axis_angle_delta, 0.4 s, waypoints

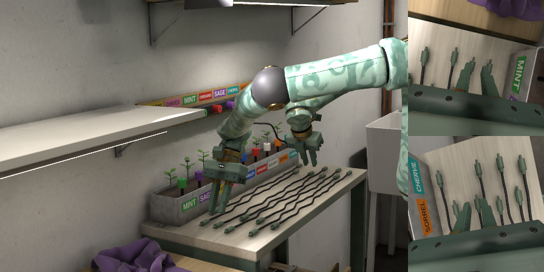R 509 -241 909, 0 -46 -89, -100 1 0, 21. L 528 306 911, 1 44 -90, 100 -2 0, 20. Base. Camera -202 1384 1362, 57 -80 -20, -82 -57 -4

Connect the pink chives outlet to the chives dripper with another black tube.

right position: 0.5 0.2 -2.7; rotation: 0.00 0.04 -1.00 1.1
left position: -0.8 0.2 -2.2; rotation: 0.59 -0.04 -0.80 4.8
base: 0.0 0.0 0.0
